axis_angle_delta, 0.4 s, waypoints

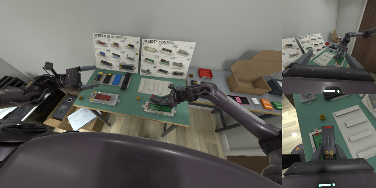R 465 -78 76, 15 56 -81, 97 -26 0, 45. L 408 305 313, 49 -87 -7, -87 -49 -3, 110. Base. Camera 123 14 663, 53 10 -84, 18 -98 0

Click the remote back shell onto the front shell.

right position: -3.1 0.9 -0.7; rotation: 0.02 0.01 1.00 14.9; gripper: 3.9
left position: 0.0 0.0 0.0; rotation: 0.73 -0.69 0.01 0.1
